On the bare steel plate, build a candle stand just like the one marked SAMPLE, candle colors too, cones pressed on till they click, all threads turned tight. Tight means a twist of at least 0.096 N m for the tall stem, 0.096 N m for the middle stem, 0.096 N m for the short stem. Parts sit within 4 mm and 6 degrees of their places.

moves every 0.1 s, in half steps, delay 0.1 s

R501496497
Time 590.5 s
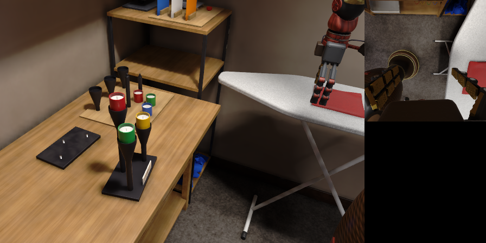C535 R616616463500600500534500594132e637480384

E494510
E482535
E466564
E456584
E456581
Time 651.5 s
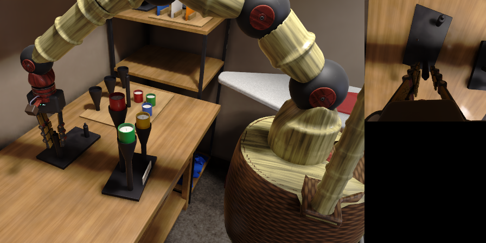C535 R406659442501600500600499503027e492529425

R504496502500378500500
R503498500500378500500
R501498501499380501500
R504496502499380501500
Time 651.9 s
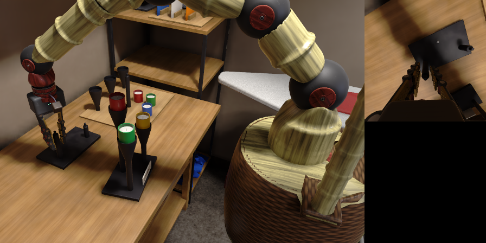C535 R407659442501600500564500577027e492529425

R503496503500380503500
R504496502501380501500
R503496500501380501500
R503496500500380500500
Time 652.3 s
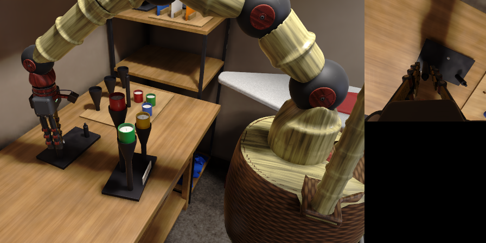C535 R407659442500600500487500599027e492529425

R501496501500380500500
R501496501500380500500
R503496500499380501500
R503496500499380501500
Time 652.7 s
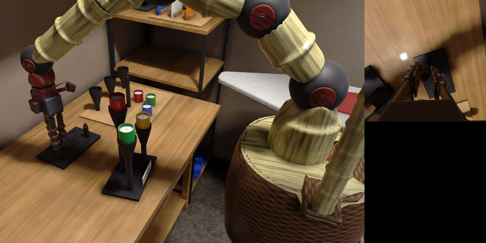C535 R406659442501600500418501557027e492529425

R504496502499380501500
R504496502501380501500
R504496502501380501500
R503496500500386500480
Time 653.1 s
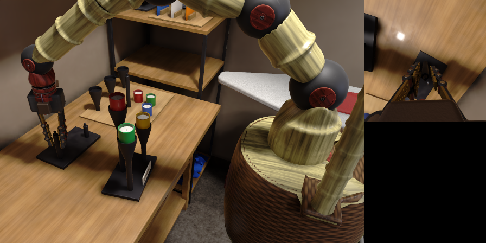C535 R407659442501600500402500478027e492529425

R501496501499420501500
R501496501499458501500
R503496500500486500500
R503496500
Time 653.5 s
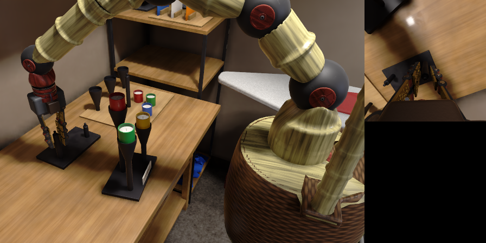C535 R407659442500600499430500428027e492529425

R503496500500500500500
hold
hold
hold
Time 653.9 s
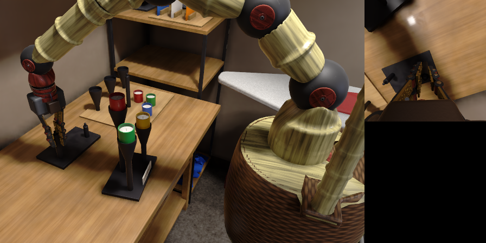C535 R407659442501600500432500427016e492529425

hold
R503496500500546500500
R503496500500592500500
R504496502500618500500
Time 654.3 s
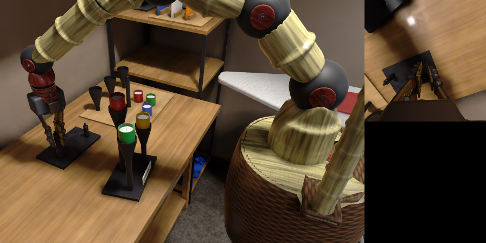C535 R407659442501600500425500434015e492529425

R504496502500620500500
R504496502500620500500
R504496502500620500500
R504496502499620499500
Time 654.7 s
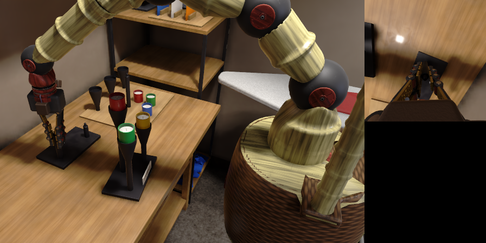C535 R406659442500600500400500510015e492529425

R503496500499622499500
R503496500499622499500
R503496500500620500500
R503496500499620499500
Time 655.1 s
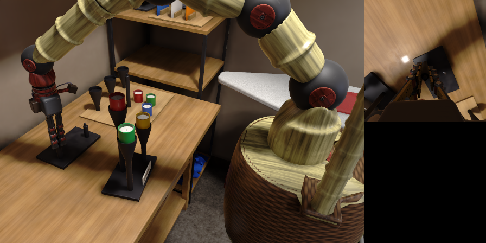C535 R406659442500600500441500581015e492529425

R503496500499620499500
R503496500499620499500
R503496500499620499500
R503496500499620499500
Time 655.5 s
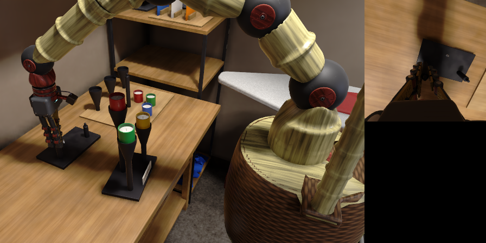C535 R407659442500600500519500598015e492529425

R503496500499620499500
R503496500500622500500
R503496500500622500500
R501496499500620500500
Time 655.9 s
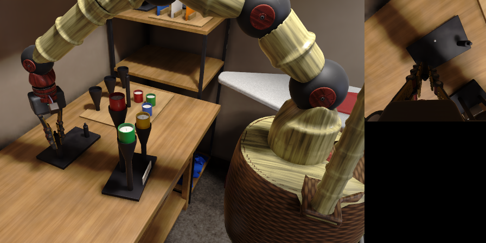C535 R407659442500600500586500552015e492529425

R501494499500620500500
R501494499499620499500
R503494500499620499500
R503494500500620500500
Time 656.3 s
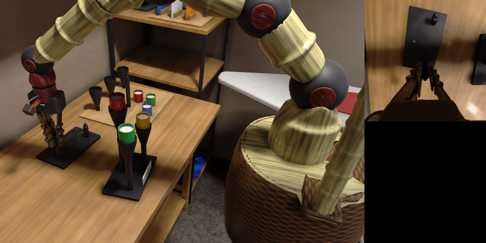C535 R407659442501600500592499462015e492529425

R503494500500620500500
R501494501500620500500
R501494501500614500512
R501494501500580500500
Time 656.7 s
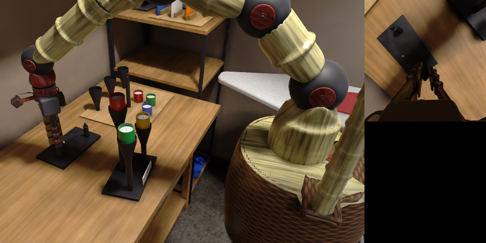C535 R407659442500600500544500410015e492529425

R501494501500542500500
R501494501500514500500
hold
hold
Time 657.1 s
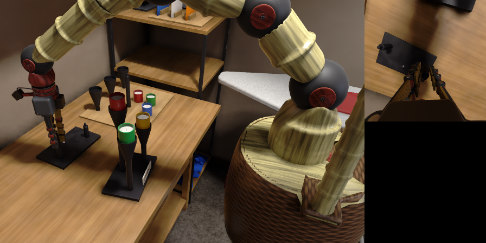C535 R406658442500600500507500400026e492529425

hold
hold
hold
R503496500500454500500
R503496500500408500500
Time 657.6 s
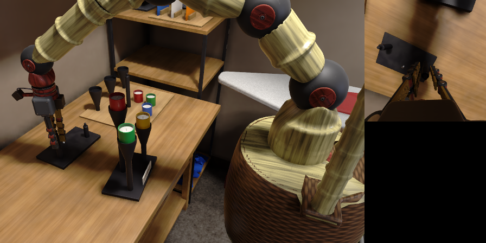C535 R406659442500600500516500401027e492529425

R503496500499382501500
R504498502499380501500
R504496502500380500500
R504496502500380500500
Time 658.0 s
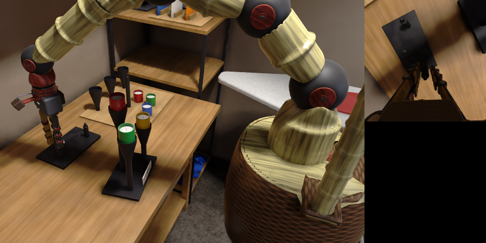C535 R407659442500600500577500436027e492529425

R503496500500380500500
R503498500499380501500
R501496501499380501500
R503494503500380500500
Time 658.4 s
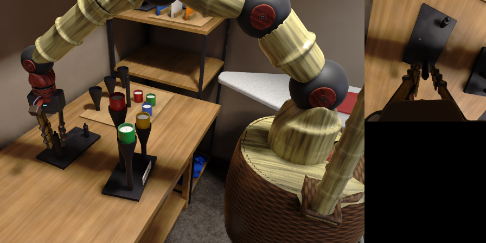C535 R407659442500600499597500524027e492529425

R503496503500380500500
R503496500500380500500
R503496500499380501500
R503496500500380503500
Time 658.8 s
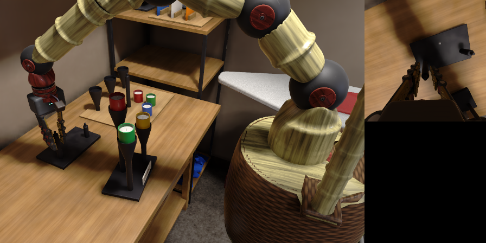C535 R406659442501600500548500588027e492529425

R504498502500380503500
R504496502500378500500
R501494501500378500500
R501496501500380500500
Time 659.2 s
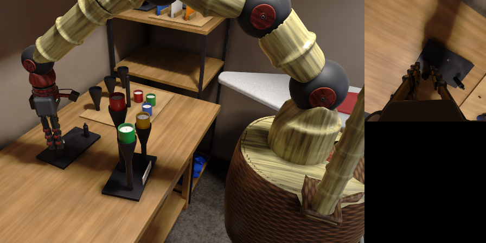C535 R407659442501600500476501597027e492529425

R503498500500380503500
R503496500500380503500
R503494500500380500500
R501496501500380500500
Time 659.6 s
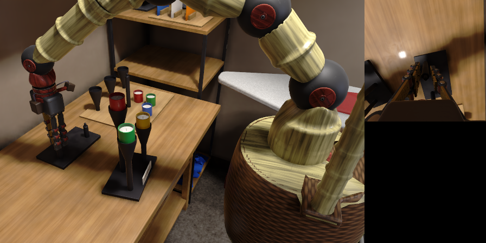C535 R407658442500600500408501539027e492529425

R501498501500380500500
R503498503500380503500
R504496502500380503500
R504494502499386501480
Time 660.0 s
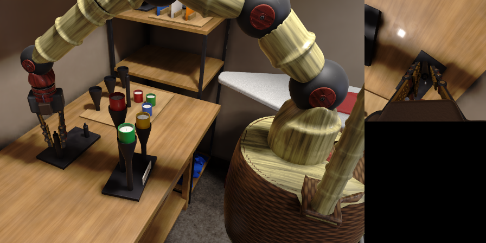C535 R406659442500600500405500468027e492529425

R503494500500420500500
R503496500500458500500
R503498500
hold
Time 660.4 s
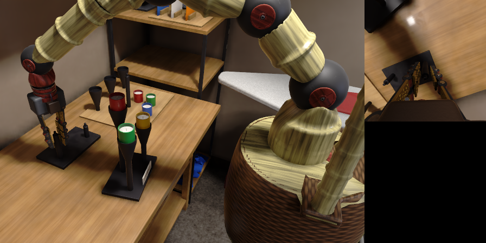C535 R407659442501600500431500427027e492529425

R501496501500500500500
Re489506502
hold
hold
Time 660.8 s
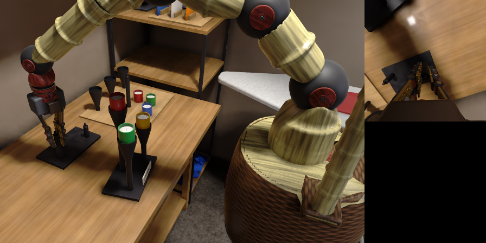C535 R407659442501600500432500427016e492529425

hold
hold
hold
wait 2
R501496501500546500500
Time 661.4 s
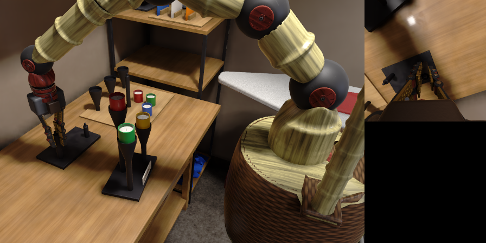C535 R407659442501600500432500427016e492529425

R501496501500592500500
R501496501500618500500
R501496501500620500500
R501496501500620500500
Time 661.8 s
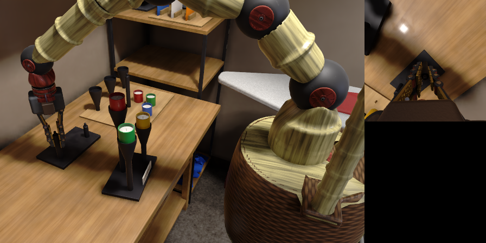C535 R406659442501600499405500469016e492529425

R501496501500620500500
R501496501500620500500
R503496500501622499500
R503496500499622499500
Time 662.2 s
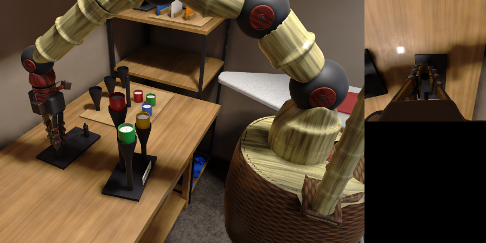C535 R406659442500600500419500558016e492529425

R503496500499620499500
R503494500500620500500
R503494500500620500500
R501494499500620500500
